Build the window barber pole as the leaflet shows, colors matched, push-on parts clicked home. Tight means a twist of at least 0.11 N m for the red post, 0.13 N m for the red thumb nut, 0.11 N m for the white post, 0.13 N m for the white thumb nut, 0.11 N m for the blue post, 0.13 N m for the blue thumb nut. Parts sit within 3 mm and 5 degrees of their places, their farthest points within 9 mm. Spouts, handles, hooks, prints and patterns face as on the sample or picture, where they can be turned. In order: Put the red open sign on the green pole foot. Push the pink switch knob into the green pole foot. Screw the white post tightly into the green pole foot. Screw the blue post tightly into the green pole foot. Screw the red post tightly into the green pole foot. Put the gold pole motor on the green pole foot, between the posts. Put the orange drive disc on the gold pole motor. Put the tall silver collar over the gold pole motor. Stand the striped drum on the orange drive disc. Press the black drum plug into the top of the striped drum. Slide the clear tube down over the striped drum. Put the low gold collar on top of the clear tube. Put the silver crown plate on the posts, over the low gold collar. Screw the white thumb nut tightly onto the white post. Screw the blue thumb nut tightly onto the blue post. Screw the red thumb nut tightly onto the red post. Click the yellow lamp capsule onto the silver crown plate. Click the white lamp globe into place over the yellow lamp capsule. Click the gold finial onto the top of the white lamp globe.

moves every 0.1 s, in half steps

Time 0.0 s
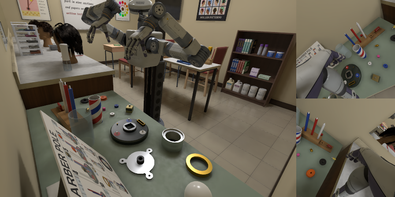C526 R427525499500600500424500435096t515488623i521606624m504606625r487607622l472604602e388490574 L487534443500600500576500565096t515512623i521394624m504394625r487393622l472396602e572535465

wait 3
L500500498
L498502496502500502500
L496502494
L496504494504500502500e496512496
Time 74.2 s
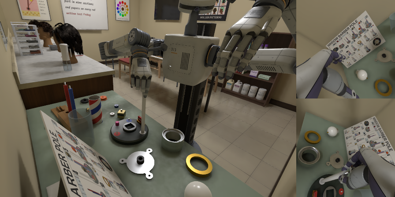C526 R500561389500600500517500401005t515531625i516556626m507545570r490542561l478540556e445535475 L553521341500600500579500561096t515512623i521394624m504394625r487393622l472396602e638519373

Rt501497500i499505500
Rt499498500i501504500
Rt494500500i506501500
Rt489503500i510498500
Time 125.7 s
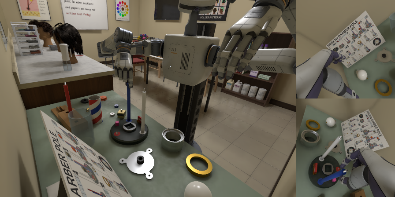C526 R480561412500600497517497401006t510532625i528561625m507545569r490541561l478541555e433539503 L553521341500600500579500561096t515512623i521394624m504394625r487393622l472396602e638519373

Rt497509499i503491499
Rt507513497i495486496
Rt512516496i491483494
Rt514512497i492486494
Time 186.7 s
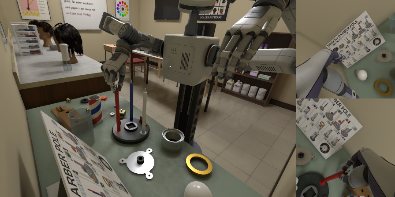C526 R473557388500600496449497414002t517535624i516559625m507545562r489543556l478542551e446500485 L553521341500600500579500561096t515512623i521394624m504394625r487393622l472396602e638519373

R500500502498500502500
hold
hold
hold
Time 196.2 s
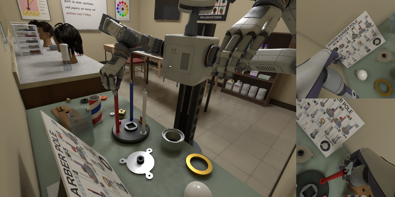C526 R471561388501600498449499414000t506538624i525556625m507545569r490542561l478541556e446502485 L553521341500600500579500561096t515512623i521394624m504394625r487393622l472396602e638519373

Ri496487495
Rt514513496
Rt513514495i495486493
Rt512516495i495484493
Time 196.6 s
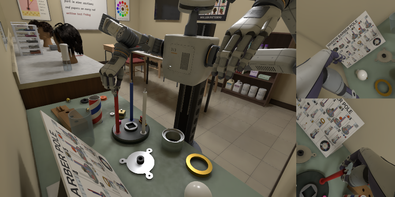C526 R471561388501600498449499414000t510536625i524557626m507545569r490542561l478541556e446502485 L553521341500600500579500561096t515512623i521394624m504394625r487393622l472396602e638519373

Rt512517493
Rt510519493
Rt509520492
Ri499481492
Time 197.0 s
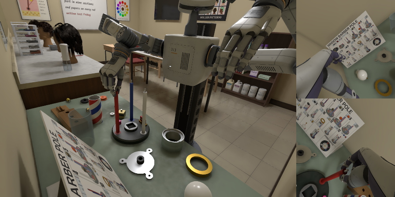C526 R471561388501600498449499414002t514535625i520559626m507545569r490542561l478541556e446502485 L553521341500600500579500561096t515512623i521394624m504394625r487393622l472396602e638519373

Rt504500499i496500499
Rt504498500i496503500
Rt503497500i498505500
Rt500498500i500503500
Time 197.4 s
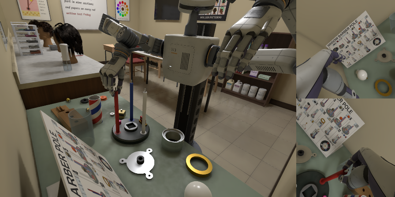C526 R471561388501600498449499414006t517532625i515562626m507545569r490542561l478541556e446502485 L553521341500600500579500561096t515512623i521394624m504394625r487393622l472396602e638519373

Rt494499500i505501500
Rt489502500i510498500
Rt488505500i511495500
Rt494507499i507494499
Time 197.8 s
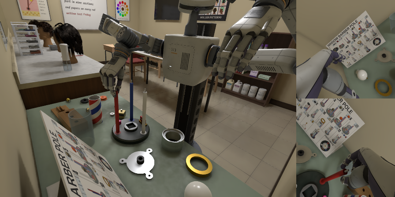C526 R471561388501600498449499414005t507533625i525561626m507545569r490542561l478541556e446502485 L553521341500600500579500561096t515512623i521394624m504394625r487393622l472396602e638519373

Rt503510499i500490498
Rt510515497i494485495
Rt512516496i493483494
Rt514511497i494487495
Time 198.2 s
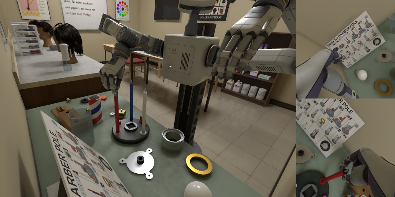C526 R471561388501600498449499414000t506538625i525556625m507545569r490542561l478541556e446502485 L553521341500600500579500561096t515512623i521394624m504394625r487393622l472396602e638519373

Rt515512497
Rt514514496
Rt513516494
Rt511518493i497484493
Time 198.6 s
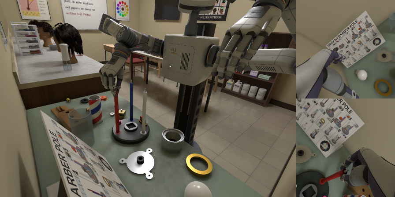C526 R471561388501600498449499414001t511535625i522558626m507545569r490542561l478541556e446502485 L553521341500600500579500561096t515512623i521394624m504394625r487393622l472396602e638519373

Ri497483492
Rt510520492
hold
Ri503482493
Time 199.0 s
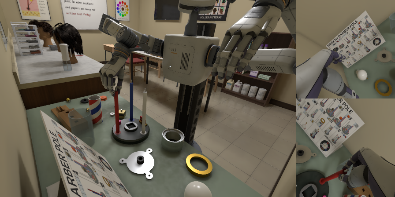C526 R471561388501600498449499414003t517534625i516559625m507545569r490542561l478541556e446502485 L553521341500600500579500561096t515512623i521394624m504394625r487393622l472396602e638519373

Rt501499499i500501500
Rt500496499i499504500
Ri499504500
Rt495498500i503503500
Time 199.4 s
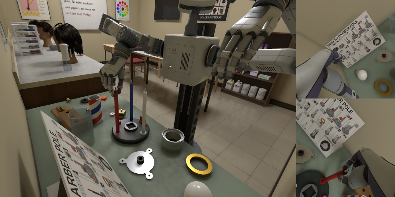C526 R471561388501600498449499414007t518531624i515562625m507545569r490542561l478541556e446502485 L553521341500600500579500561096t515512623i521394624m504394625r487393622l472396602e638519373

Rt490501500i508500500
Rt487504500i511497500
Rt491506500i509494500
Rt499509500i503492499
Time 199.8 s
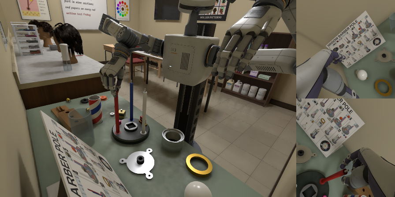C526 R471561388501600498449499414004t505534624i526560626m507545569r490542561l478541556e446502485 L553521341500600500579500561096t515512623i521394624m504394625r487393622l472396602e638519373

Rt507513498i496487496
Rt512517496i493483494
Rt515512497i495487495
Ri496487495
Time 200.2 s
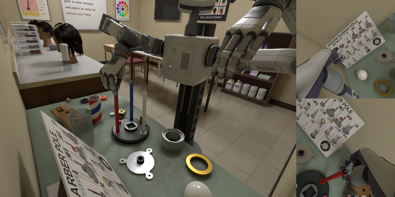C526 R471561388501600498449499414000t507538625i524557626m507545569r490542561l478541556e446502485 L553521341500600500579500561096t515512623i521394624m504394625r487393622l472396602e638519373

Rt514513496
Rt513515495i496485494
Rt512516494i496484493
Rt511518493i496483492
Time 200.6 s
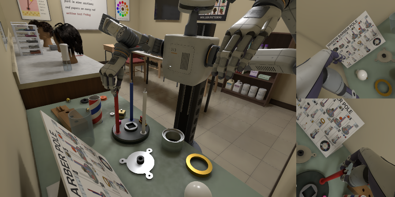C526 R471561388501600498449499414001t511535625i522558626m507545569r490542561l478541556e446502485 L553521341500600500579500561096t515512623i521394624m504394625r487393622l472396602e638519373

hold
Rt509520492
hold
Rt502501499i499500500
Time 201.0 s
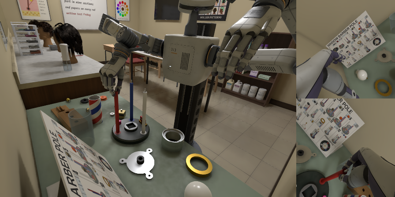C526 R471561388501600498449499414003t516534625i516559625m507545569r490542561l478541556e446502485 L553521341500600500579500561096t515512623i521394624m504394625r487393622l472396602e638519373

Rt502497499i499503500
Rt502496500i499505500
Rt499498500i501503500
Rt493500500i506501500
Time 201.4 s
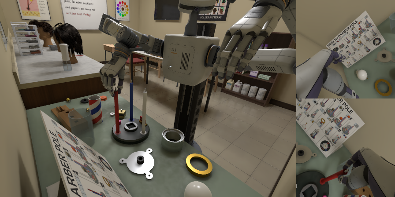C526 R471561388501600498449499414008t517531625i516563626m507545569r490542561l478541556e446502485 L553521341500600500579500561096t515512623i521394624m504394625r487393622l472396602e638519373

Rt488503500i510497500
Rt488505500i511495500
Rt495507499i506493499
Rt504512498i498489497
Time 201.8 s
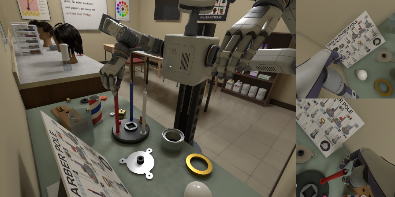C526 R471561388501600498449499414002t505535625i528559626m507545569r490542561l478541556e446502485 L553521341500600500579500561096t515512623i521394624m504394625r487393622l472396602e638519373

Rt511516497i493484495
Rt512516496i493483494
Rt514512497i495487495
Rt515512497
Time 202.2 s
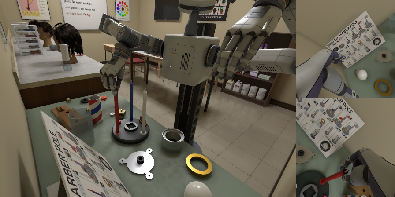C526 R472561388501600498449499414000t507537625i523557626m507545569r490542561l478541556e446502485 L553521341500600500579500561096t515512623i521394624m504394625r487393622l472396602e638519373

Rt514514496
Rt513516494i497485493
Rt511518493i497483492
hold
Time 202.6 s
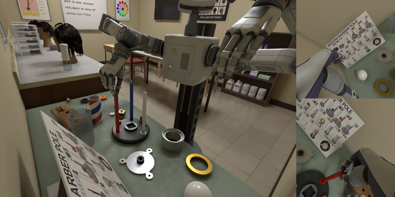C526 R471561388501600498449499414002t513535625i519559626m507545569r490542561l478541556e446502485 L553521341500600500579500561096t515512623i521394624m504394625r487393622l472396602e638519373

Rt509520492
hold
hold
Rt502499500i498502500
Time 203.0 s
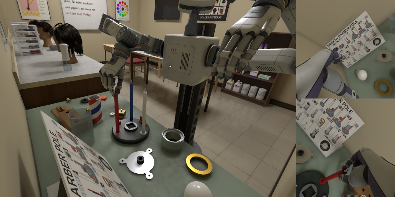C526 R471561388501600498449499414003t517534625i517559626m507545569r490542561l478541556e446502485 L553521341500600500579500561096t515512623i521394624m504394625r487393622l472396602e638519373

Rt502496500i498505500
Rt500496500
Rt495498499i504502499
Rt489501500i509499500
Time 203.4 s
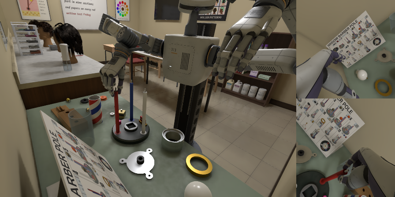C526 R471561388501600498449499414009t516531625i516563625m507545569r490542561l478541556e446502485 L553521341500600500579500561096t515512623i521394624m504394625r487393622l472396602e638519373

Rt487505500i511496500
Rt492506500i508494500
Rt501510499i501491499
Rt509514497i495486496
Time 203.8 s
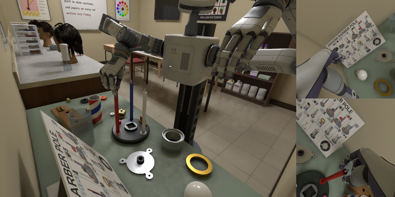C526 R471561388501600498449499414000t505537625i527557625m507545569r490542561l478541556e446502485 L553521341500600500579500561096t515512623i521394624m504394625r487393622l472396602e638519373

Rt512517496i493483494
Rt515511497i495487495
Rt515512497
Rt514513496i496487494
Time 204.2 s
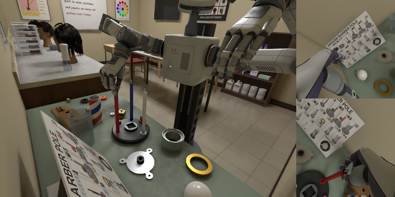C526 R471561388501600498449499414000t509537625i524557626m507545569r490542561l478541556e446502485 L553521341500600500579500561096t515512623i521394624m504394625r487393622l472396602e638519373

Rt513515494i496485493
Rt512517494
Rt510518493i497483493
Rt510520492i498482492
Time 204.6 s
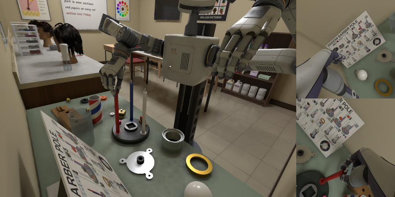C526 R471561388501600498449499414002t513535625i520559626m507545569r490542561l478541556e446502485 L553521341500600500579500561096t515512623i521394624m504394625r487393622l472396602e638519373

Rt509520492
hold
Rt502500500i498501500
Rt502497500i497504500
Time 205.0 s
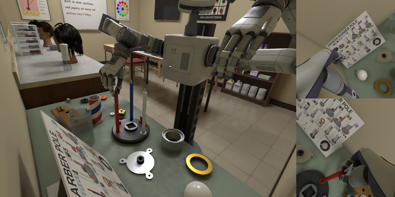C526 R471561388501600498449499414003t515534625i518559626m507545569r490542561l478541556e446502485 L553521341500600500579500561096t515512623i521394624m504394625r487393622l472396602e638519373

Rt502496500i497504500
Rt499498499i502503499
Rt492500499i507500499
Rt488504500i511497500
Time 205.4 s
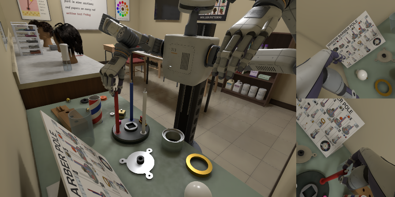C526 R471561388501600498449499414008t514531624i518563625m507545569r490542561l478541556e446502485 L553521341500600500579500561096t515512623i521394624m504394625r487393622l472396602e638519373

Rt489505500i510495500
Rt496508500i504493500
Rt506512498i497488497
Rt512516496i493483494
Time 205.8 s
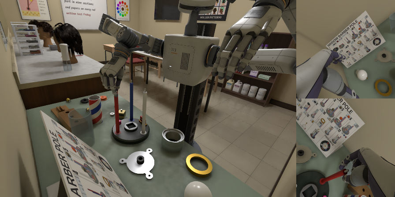C526 R471561388501600498449499414000t506538624i526556625m507545569r490542561l478541556e446502485 L553521341500600500579500561096t515512623i521394624m504394625r487393622l472396602e638519373

Rt515512497i494487495
hold
hold
R500502500t513515495i497486494
